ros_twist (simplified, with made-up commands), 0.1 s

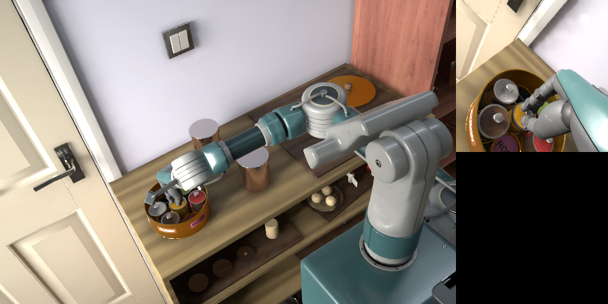R 573 173 63, 8 1 -100, 99 15 8, 7, tips 15 33 125, 24 51 126, 6 58 126, -10 42 58, -21 41 52. Base. Camera -173 320 900, 67 -28 -69, -51 -85 -14

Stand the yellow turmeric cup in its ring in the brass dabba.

twist: {linear: {x: 0.000, y: 0.000, z: 0.026}, angular: {x: 0.00, y: 0.00, z: 0.00}}
gripper: {position: 0.010}
thumb: {thumb_x: -0.001, thumb_y: -0.012, thumb_z: 0.001}
index: {index_x: -0.002, index_y: 0.015, index_z: 0.004}
middle: {middle_x: 0.000, middle_y: 0.011, middle_z: 0.001}
ring: {ring_x: 0.000, ring_y: 0.000, ring_z: 0.000}
little: {little_x: 0.000, little_y: 0.000, little_z: 0.000}
cmd_vel: {linear: {x: 0.000, y: 0.000}, angular: {z: 0.00}}
